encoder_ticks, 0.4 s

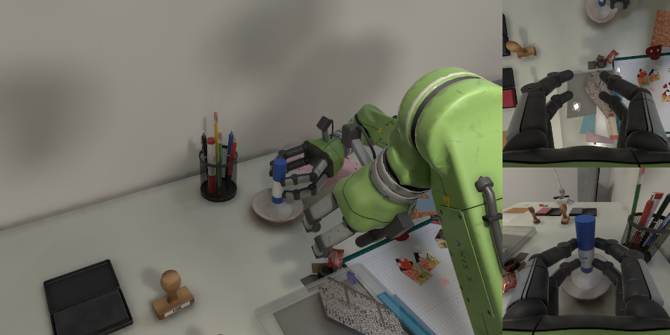R joints 50 3 42 35 115 -120 28, 522 -355 75, 62 74 -25, 77 -64 0, 19, tips 18 -17 147, 18 17 146, -18 16 146, -18 -16 146. L joints -43 7 18 117 116 156 -164, 402 -121 181, 29 -34 -90, -79 -61 -2, 37, tips 18 27 147, 18 -27 147, -18 -29 146, -18 29 147. Torso joints 657. Camera 422 312 566, 20 -80 -56, -96 -26 3
2621,2081,2522,2443,3354,682,2362,19,18,-17,147,18,17,146,-18,16,146,-18,-16,146,1558,2129,2249,3383,3372,3821,181,37,18,27,147,18,-27,147,-18,-29,146,-18,29,147,657

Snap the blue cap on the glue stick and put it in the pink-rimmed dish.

2622,2104,2486,2423,3350,691,2326,4,19,1,139,19,-9,134,-17,-11,132,-17,9,135,1558,2129,2249,3382,3372,3821,181,37,18,26,147,18,-27,147,-18,-30,146,-18,29,147,657
